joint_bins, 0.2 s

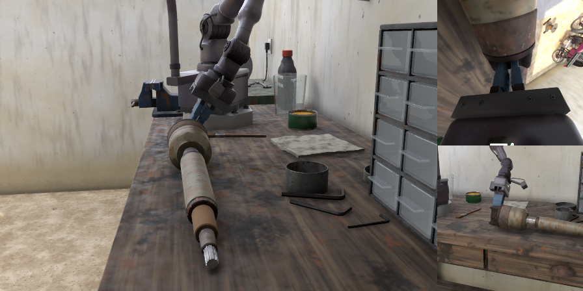R joints 31 56 -36 99 -4 37 4, 141 -403 976, -48 -23 -85, -68 -51 52, 8. Camera 626 -1290 1169, -42 87 -25, 90 43 -2

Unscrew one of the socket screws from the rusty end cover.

134 125 131 128 130 128 123 1
